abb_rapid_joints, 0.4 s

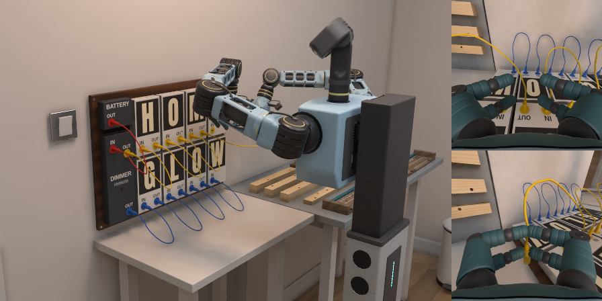R joints 114 56 -110 93 128 -73 -60, 508 -194 268, 2 50 -87, 0 87 50, 0, tips 19 -4 106, 19 6 107, -19 10 106, -19 -10 106. L joints 107 11 -87 78 101 -97 -19, 489 -7 307, 8 0 -100, -5 100 0, 32, tips 19 24 109, 19 -24 109, -19 -24 109, -19 24 109. Torso joints 703. Base. Camera -667 1423 741, 61 -75 -27, -78 -63 1
T_ROB_R: MoveAbsJ [114.3,56.4,-110.0,92.6,128.1,-72.7,-59.7], vmax, fine, tool0;
T_ROB_R: g_MoveTo 0.0;
T_ROB_R: Set_thumb [18.7,-4.1,106.2];
T_ROB_R: Set_index [18.6,5.6,106.8];
T_ROB_R: Set_middle [-18.6,9.6,106.3];
T_ROB_R: Set_ring [-18.6,-10.2,106.3];
T_ROB_L: MoveAbsJ [106.9,11.1,-87.4,77.8,100.9,-97.4,-19.3], vmax, fine, tool0;
T_ROB_L: g_MoveTo 32.4;
T_ROB_L: Set_thumb [18.5,24.3,109.0];
T_ROB_L: Set_index [18.6,-24.3,109.2];
T_ROB_L: Set_middle [-18.6,-23.9,109.3];
T_ROB_L: Set_ring [-18.6,24.2,109.1];
Set_torso [703.3];
Set_base [0.0,0.0,0.0];

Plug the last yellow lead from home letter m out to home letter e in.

T_ROB_R: MoveAbsJ [113.6,53.6,-110.0,92.5,128.0,-70.6,-57.8], vmax, fine, tool0;
T_ROB_R: Set_thumb [18.0,8.2,94.8];
T_ROB_R: Set_index [18.6,-13.4,86.1];
T_ROB_R: Set_middle [-18.6,-9.3,88.3];
T_ROB_R: Set_ring [-18.6,8.9,88.3];
T_ROB_L: MoveAbsJ [110.0,19.3,-84.4,102.4,107.7,-97.4,8.9], vmax, fine, tool0;
T_ROB_L: g_MoveTo 63.5;
T_ROB_L: Set_thumb [18.5,40.7,128.5];
T_ROB_L: Set_index [18.6,-39.6,128.5];
T_ROB_L: Set_middle [-18.6,-40.3,128.6];
T_ROB_L: Set_ring [-18.6,40.5,128.4];
Set_torso [704.5];
Set_base [0.2,0.0,0.0];
